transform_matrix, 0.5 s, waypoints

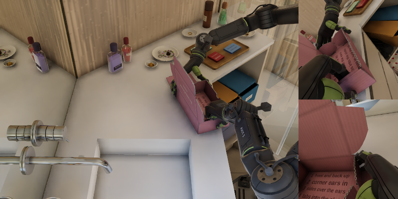R 455 -132 886, -37 74 -56, 90 44 -2, 96, tips 12 -25 115, 22 123 112, 5 122 117, -12 114 118, -27 110 99. L 357 27 880, 9 -10 -99, -46 88 -13, 5, tips 16 -35 124, 23 -56 124, 6 -56 123, -10 -44 55, -22 -42 51. Base. Camera 456 831 1715, 13 -72 -68, -98 -18 0
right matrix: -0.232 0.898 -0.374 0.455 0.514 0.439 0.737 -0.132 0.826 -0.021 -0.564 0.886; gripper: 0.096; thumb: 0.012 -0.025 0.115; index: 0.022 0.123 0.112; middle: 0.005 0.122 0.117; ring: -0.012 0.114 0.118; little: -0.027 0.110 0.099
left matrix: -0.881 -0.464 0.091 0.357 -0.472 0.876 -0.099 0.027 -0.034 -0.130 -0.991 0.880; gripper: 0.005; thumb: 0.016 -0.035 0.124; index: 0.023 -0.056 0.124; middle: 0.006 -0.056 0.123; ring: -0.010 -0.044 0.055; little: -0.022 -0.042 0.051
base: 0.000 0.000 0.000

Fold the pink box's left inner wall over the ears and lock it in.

right matrix: -0.230 0.898 -0.375 0.455 0.515 0.440 0.736 -0.131 0.826 -0.024 -0.563 0.885; index: 0.022 0.122 0.113; middle: 0.004 0.120 0.117; little: -0.028 0.111 0.098
left matrix: -0.877 -0.476 0.060 0.353 -0.480 0.871 -0.103 0.031 -0.003 -0.119 -0.993 0.863; gripper: 0.000; thumb: 0.016 -0.052 0.118; index: 0.022 -0.052 0.122; middle: 0.006 -0.053 0.122; ring: -0.010 -0.043 0.056
